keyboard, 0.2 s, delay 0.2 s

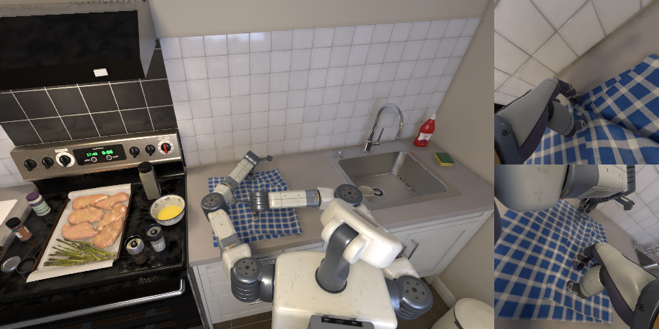R 23 896 766, 0 100 0, 6 0 100, 30, tips 15 24 124, 23 70 125, 6 69 125, -10 40 66, -21 39 60. L -8 952 1097, 0 100 1, 26 1 -96, 37, tips 16 -19 123, 24 -71 125, 6 -72 125, -10 -41 65, -22 -40 59. Base. Camera 1878, -1 62 78, 100 2 0

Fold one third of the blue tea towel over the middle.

L> a2 w2 q2 z18 thumb 0 3 0 index 0 -1 0 middle 0 -3 0 little 1 1 1
